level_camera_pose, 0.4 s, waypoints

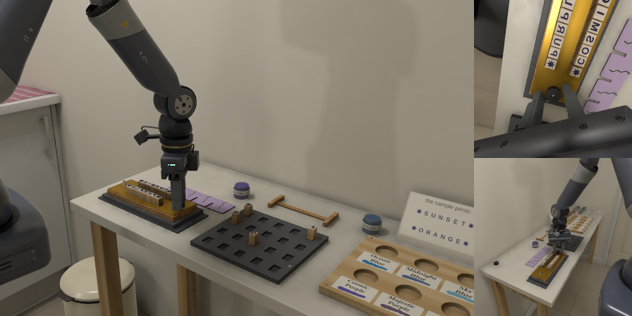R -122 446 904, 0 100 0, 7 0 100, 33. Camera 493, 0 36 93, 100 -1 0
R469612476500600500507500600033

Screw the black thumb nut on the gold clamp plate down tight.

R470612476500600500479500598033
